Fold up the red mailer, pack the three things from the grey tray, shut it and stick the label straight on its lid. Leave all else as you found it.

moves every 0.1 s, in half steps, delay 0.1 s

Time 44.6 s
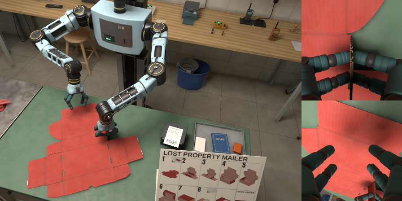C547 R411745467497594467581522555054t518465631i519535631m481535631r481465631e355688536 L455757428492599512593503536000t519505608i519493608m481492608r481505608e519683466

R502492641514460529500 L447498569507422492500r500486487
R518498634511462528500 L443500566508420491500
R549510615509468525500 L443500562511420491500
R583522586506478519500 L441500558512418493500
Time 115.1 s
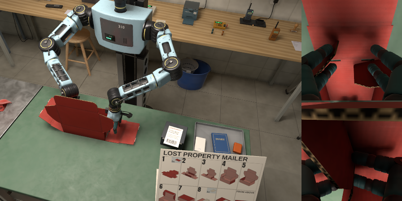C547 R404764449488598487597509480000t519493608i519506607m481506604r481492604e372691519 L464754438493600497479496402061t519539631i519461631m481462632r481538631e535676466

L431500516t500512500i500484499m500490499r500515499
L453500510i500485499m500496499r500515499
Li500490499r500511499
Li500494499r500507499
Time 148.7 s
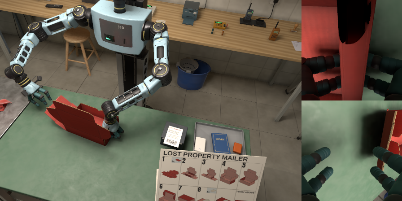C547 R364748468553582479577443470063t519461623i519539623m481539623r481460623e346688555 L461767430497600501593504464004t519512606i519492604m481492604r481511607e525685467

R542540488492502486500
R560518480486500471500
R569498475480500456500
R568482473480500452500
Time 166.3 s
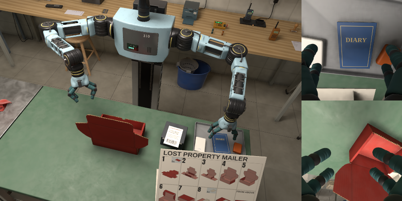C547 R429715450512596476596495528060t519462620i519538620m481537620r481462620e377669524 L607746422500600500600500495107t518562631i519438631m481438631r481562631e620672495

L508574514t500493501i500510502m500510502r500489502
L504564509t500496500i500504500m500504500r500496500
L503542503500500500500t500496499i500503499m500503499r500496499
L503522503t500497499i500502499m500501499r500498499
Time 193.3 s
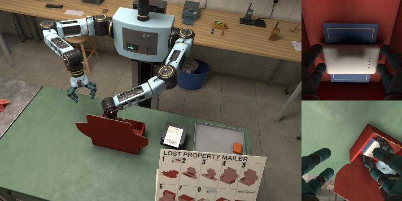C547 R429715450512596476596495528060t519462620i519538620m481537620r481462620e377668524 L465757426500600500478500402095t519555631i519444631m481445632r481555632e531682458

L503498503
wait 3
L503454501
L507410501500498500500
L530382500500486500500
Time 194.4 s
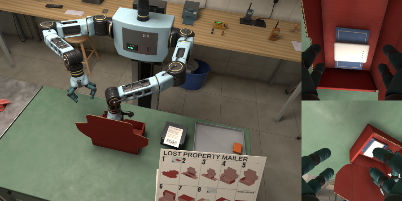C547 R429715450512596476596495528060t519462620i519538620m481537620r481462620e377668524 L472739425500600499491499400098t519557631i519443631m481444632r481556632e543671454

L645500487502426499500t500499500r500501500e627492497
L647504487502426499500t500493501i500511501m500510501r500490501e625494507
L645504487502426499500t500498500i500502500m500502500r500498500e620494516
L645506487502426499500t500490501i500514501m500513501r500486501e617498524
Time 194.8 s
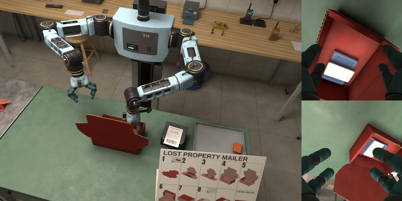C547 R429715450512596476596495528060t519462620i519538620m481537620r481462620e377668525 L494738423500600499530499405093t519555631i519445632m481445632r481555632e564669453

L645506487502426499500t500501499i500497499m500497499r500503499e612500532
L647506487502424499500e606500539
L647506487502424499500t500503500i500495499m500496499r500505499e600500544
L647506487502426499500m500499499e593500549
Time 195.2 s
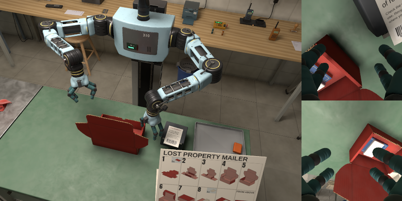C547 R429715450512596476596495528060t519462620i519538620m481537620r481462620e377668525 L517739421500600499566499425087t519552631i519449632m481449632r481551632e583668458

L645504487502426499500
L645504487502426499500
L643504488502426499500
L642504486499426498500t500500499
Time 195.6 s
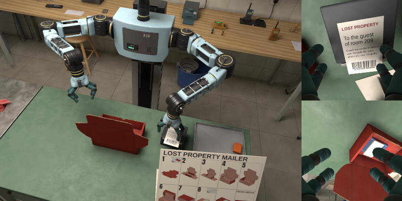C547 R429715450512596476596495528060t519462620i519538620m481537620r481462620e377668525 L541740419500600500591500459089t519553632i519447631m481448631r481553632e599668467

L642504486499426498500m500501500
L642504486499426498500t500494501i500511501m500512501r500490501
L642504486499426498500t500498500i500502500m500501500r500498500
L642504486499428498500t500492501i500510501m500511501r500490501
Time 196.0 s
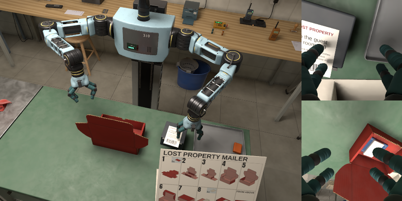C547 R429715450512596476596495528060t519462620i519538620m481537620r481462620e377668525 L564740417500600500600500500086t519551631i519449631m481450631r481551632e609670478

L642504486499428498500t500502499i500497499m500496499r500503499
L642504486500426500500
L642504486500426500500t500502499i500497499m500496499r500503499
L643504488500426500500
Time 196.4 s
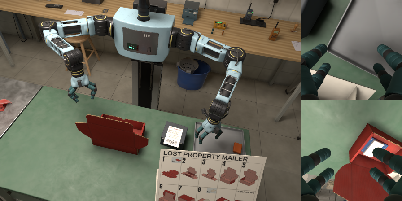C547 R429715450512596476596495528060t519462620i519538620m481537620r481462620e377668524 L588741415500600500592500540081t519549631i519452631m481452631r481548632e615671485

Re502500499 L640504487499428498500t500499500e505496507
L640504487499428498500
L638504486499428498500
L625502487499434498500
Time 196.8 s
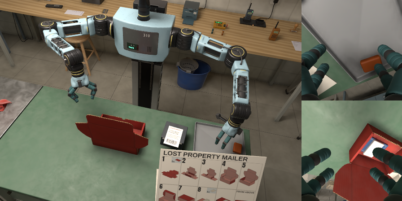C547 R429715450512596476596495528060t519462620i519538620m481537620r481462620e377668524 L611742413499600500567500574082t519549631i519451631m481451631r481549631e616671488

L605502492499444498500
L567500495498464496500
hold
hold
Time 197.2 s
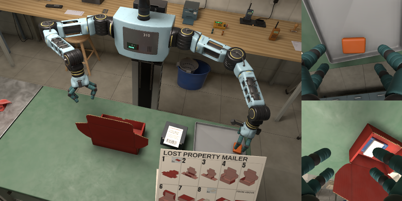C547 R429715450512596476596495528060t519462620i519538620m481537620r481462620e377668524 L630743411499600500539500592082t519549631i519451631m481451631r481549631e614671485

hold
hold
L498498501500500500500
L499502503t500499500i500501500m500502500
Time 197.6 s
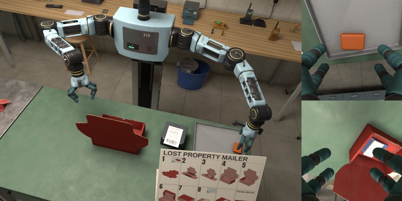C547 R429715450512596476596495528060t519462620i519538620m481537620r481462620e377668524 L631743411500600500537500593082t519549631i519451631m481451631r481549631e614672484

L498522505t500495501i500507501m500508501r500494501
L497546508500498500500t500498500i500502500m500501500r500498500
L498566510
L497574508
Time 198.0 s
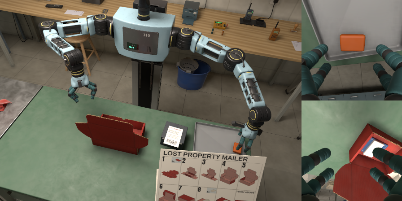C547 R429715450512596476596495528060t519462620i519538620m481537620r481462620e377668524 L631746411500600500536500593075t519546631i519455631m481455631r481546632e614672484

L499568507m500499500
L498556505
L499536503
hold
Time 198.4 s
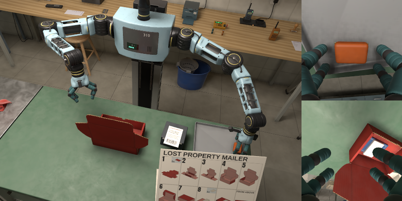C547 R429715450512596476596495528060t519462620i519538620m481537620r481462620e377668524 L631758412500600500536500593077t519547631i519454631m481453631r481547631e612676482

hold
Lt500494500i500505500m500505500r500496500
L499498503
L499500503t500494500i500505500m500505500r500496500
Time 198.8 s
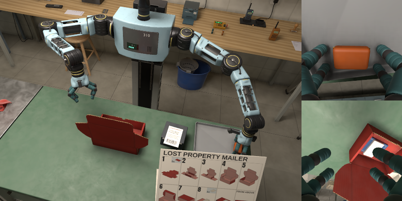C547 R429715450512596476596495528060t519462620i519538620m481537620r481462620e377668524 L631760412500600500536500593075t519546631i519454631m481454631r481546631e611677481

Lt500496500i500505500m500505500r500496500
Lr500495500
Lt500497500i500504500m500504500
Lt500490499i500513499m500513499r500487499
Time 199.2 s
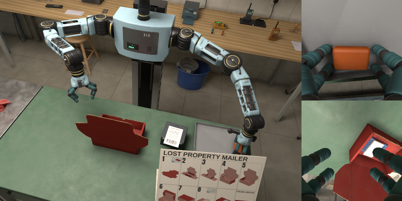C547 R429715450512596476596495528060t519462620i519538620m481537620r481462620e377668524 L631761412500600500536500593063t519539631i519460631m481460631r481541631e611677481

Lt500495500i500505500m500505500r500495500
Lt500501500i500499500m500499500r500499500
Lt500489499i500517498m500516498r500484498
Lt500478495i500533491m500533491r500468491
Lt500471492i500543484m500543484r500458485
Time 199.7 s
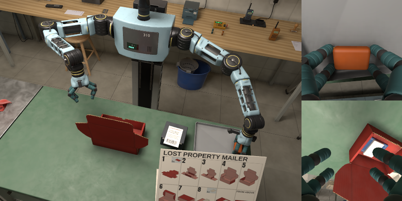C547 R429715450512596476596495528060t519462620i519538620m481537620r481462620e377668524 L631761412500600500536500593054t519535631i519465631m481465631r481535631e611677481

hold
Lr500460485
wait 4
L495496504
hold
hold
hold
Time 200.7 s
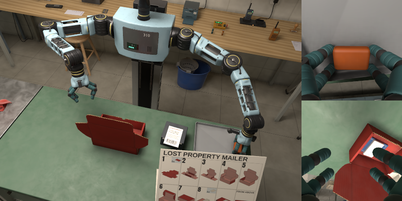C547 R429715450512596476596495528060t519462620i519538620m481537620r481462620e377668524 L631760412500600500536500593053t519534630i519465631m481465631r481534631e612677481

hold
L488454503
L476414504
L449390507500498500500
L424394511
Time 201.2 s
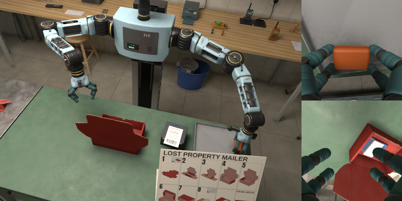C547 R429715450512596476596495528060t519462620i519538620m481537620r481462620e377668524 L628753412500600500536500593053t519534630i519465631m481465631r481534631e613675483

L400406511500496500500
L387418512
L375436513500496500500
L368456513503496501500
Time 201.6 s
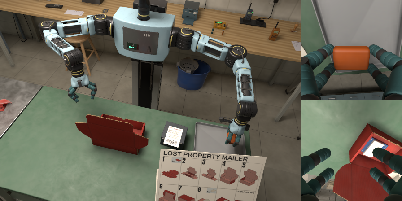C547 R429715450512596476596495528060t519462620i519538620m481537620r481462620e377668524 L613738413501600499534501594053t519534630i519465631m481465631r481534631e617671489

L362476514503496501500
L359488515503496501500
L358496514501496502500e478496464
L357498516501496502500e472496455
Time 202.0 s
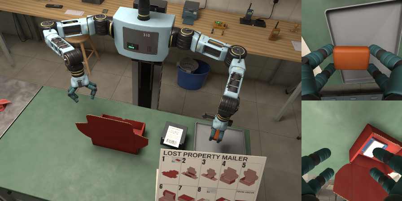C547 R429715450512596476596495528060t519462620i519538620m481537620r481462620e377668524 L591734414501600500532500595053t519534630i519465631m481465631r481534631e616670487

L359498515501496502500e468494451
L359500515501496502500
L360498513
L360498513501496502500
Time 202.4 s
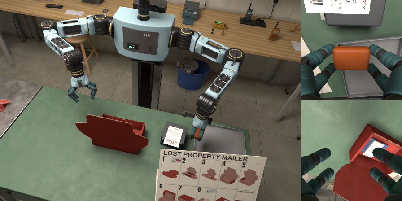C547 R429715450512596476596495528060t519462620i519538620m481537620r481462620e377668524 L568734416501600500529500596053t519534630i519465631m481465631r481534631e611669480

L360498515
L360498515498496501500e432500438
L359500515498496501500e426498440
L360500515e418498442
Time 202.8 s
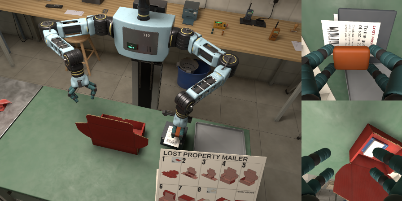C547 R429715450512596476596495528060t519462620i519538620m481537620r481462620e377668524 L545734417501600500528500596053t519534630i519465631m481465631r481534631e602670470

L360498515501496502500e411502445
L360498515501496502500e401502447
L360502515
L360504515499496503500
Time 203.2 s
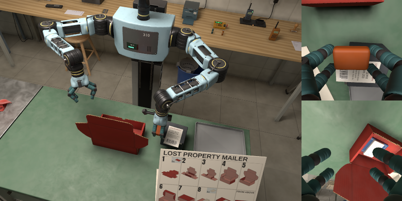C547 R429715450512596476596495528060t519462620i519538620m481537620r481462620e377668524 L522734419501600501525499597053t519534630i519465631m481465631r481534631e588670460

L362508514498496501500
L364512513498496501500
L378514511498496501500
L398512511e407508492
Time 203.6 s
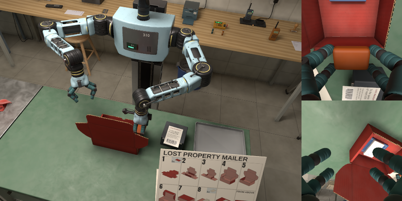C547 R429715450512596476596495528060t519462620i519538620m481537620r481462620e377668524 L499736420502600501523499597053t519534630i519465631m481465631r481534631e569671454

L433508507e436502497
hold
hold
hold
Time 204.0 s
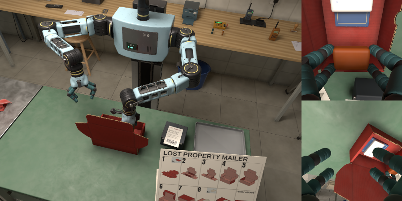C547 R429715450512596476596495528060t519462620i519538620m481537620r481462620e377668524 L488737421501600500522499598053t519534630i519465631m481465631r481534631e557672453

hold
hold
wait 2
L505500502
hold
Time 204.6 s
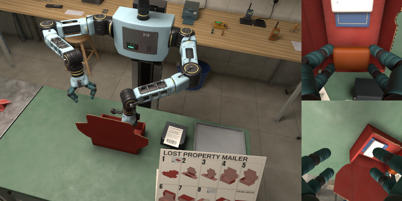C547 R429715450512596476596495528060t519462620i519538620m481537620r481462620e377668525 L488737421501600500522500598053t519534630i519465631m481465631r481534631e557672453

hold
hold
L503498501
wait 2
L503530501
L503564501
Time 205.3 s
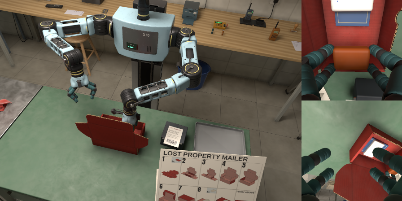C547 R429715450512596476596495528060t519462620i519538620m481537620r481462620e377668525 L488737421501600500522500598053t519534630i519465631m481465631r481534631e557672453

L502592504
L503598501
L503590503
L503576501
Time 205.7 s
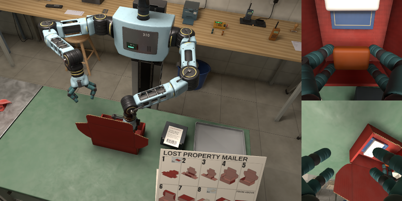C547 R429715450512596476596495528060t519462620i519538620m481537620r481462620e377668525 L488749421501600500522499598053t519534630i519465631m481465631r481534631e556678453

L503552503
L503532503t500479495i500533490m500533490r500469491
L501516502t500493499i500512498m500512498r500489498
Lt500501500i500499500m500499500r500501500
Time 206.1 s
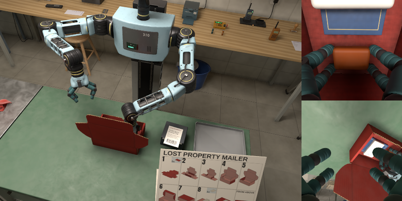C547 R429715450512596476596495528060t519462620i519538620m481537620r481462620e377668525 L488760421501600500522500598053t519534630i519465631m481465631r481534631e554684454

Lt500503500i500497500m500497500r500503500
Lt500505500i500495500m500495500r500505500
Lt500507500i500493500m500493500r500507500
L503498501i500495500m500495500
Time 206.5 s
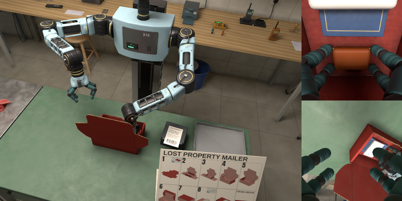C547 R429715450512596476596495528060t519462620i519538620m481537620r481462620e377668525 L488761421501600500522500598060t519538630i519461631m481461631r481538631e554684454

Lt500503501i500498500m500498500r500503500
Lt500500501
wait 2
Rt500499502i500501502m500502502r500498502
Rt500492507i500508507m500509507r500492507
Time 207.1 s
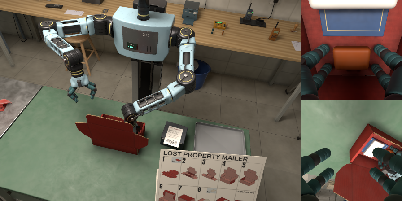C547 R429715450512596476596495528060t519462620i519538620m481538620r481462620e377668525 L488761421501600500522500598069t519542631i519457631m481457631r481543631e554684454

Rt500482510i500518510m500518510r500482510
Rt500478509i500523509m500523509r500477509
Rt500483505i500519505m500520505r500480505
Ri500511501
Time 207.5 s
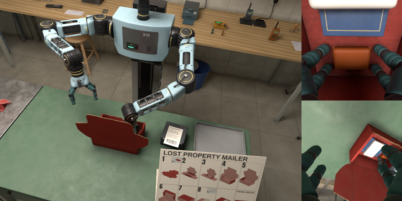C547 R429715450512596476596495528102t519441631i519559631m481558630r481442630e377668525 L488761421501600500522500598069t519542631i519457631m481457631r481543631e554684454

Rt500496500
hold
hold
L502456504e506472493
L503412503500502500500
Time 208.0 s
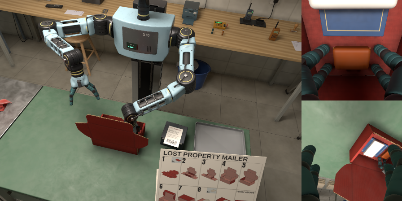C547 R429715450512596476596495528112t519434631i519565631m481566631r481434631e377668525 L488761421501600500522500598069t519542631i519457631m481457631r481543631e554684454

L508378503498514501500
L514370503496528502500i500501500m500501500r500499500
L524386505494554501500t500495500i500509500m500509500r500491500
L533404505489574500500t500500499i500501500m500501500r500499500
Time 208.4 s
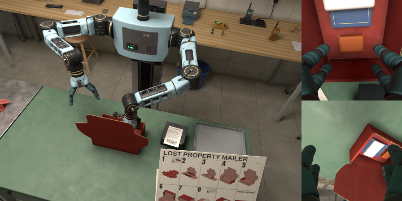C547 R429715450512596476596495528112t519434631i519565631m481567631r481434631e377668525 L489743421500600498531502595068t519542631i519458631m481458631r481542631e558676453

L538426507489588500500t500492499i500511499m500512499r500489499e555460502
L542438506487594499500t500499500i500501500m500501500r500499500e557466506
L542446506487596499500i500499500m500499500r500501500e556470508
L539448505486596497500e555474511
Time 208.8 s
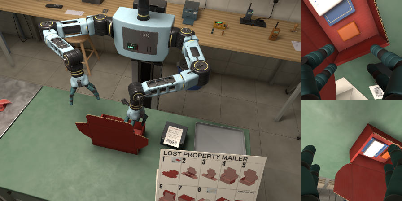C547 R429715450512596476596495528112t519434631i519565631m481566631r481434631e377668525 L495730422497600491572508569057t519537631i519464631m481465631r481535631e567669453

L538448501486596493500e549476512
L536450498485594491500e540480511
L534452492484594487500e533476512
R502498499499496503500t500505500i500495500m500495500r500505500 L531454491481594486500t500499500i500501500m500501500r500499500
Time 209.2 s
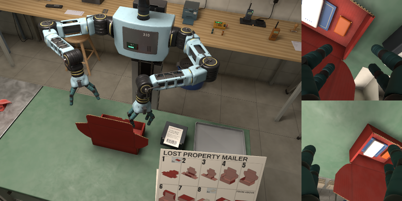C547 R429715450512596476596495528112t519434631i519565631m481567631r481434631e377667525 L501722422494599485597509521061t519539631i519462631m481462631r481538631e576665455

R504486483494476511500 L528454488480594485500t500495500i500508500m500508500r500492500
R505476465487454521500t500509500i500490500m500490500r500510500 L527454486478592484500t500499500i500501500m500501500r500499500
R505468452481436528500t500502501i500494502m500495502r500506502 L526456484477592482500t500499500
R505466446479428533500t500510502i500482503m500482503r500518503e516482462 L523458482477592482500t500501500i500498500
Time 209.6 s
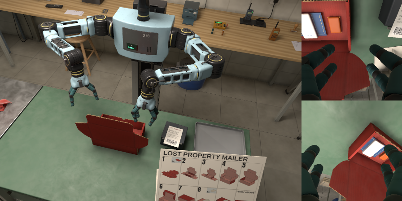C547 R429713447509596474591503542099t519442632i519558631m481559631r481441631e377668522 L505715419492597477595500468055t519536631i519465631m481465631r481535631e581661458

R505466446479426533500t500508499i500491499m500492499r500508499 L519462479479592481500r500501500
R507464445478424534500t500507498i500493498m500494498r500507498 L513464475476592480500
R506466443478424534500t500506498i500495498m500496498r500505498 L509466470476590480500
R505464435478426534500t500510499i500490499m500491499r500509499 L504468468473590479500
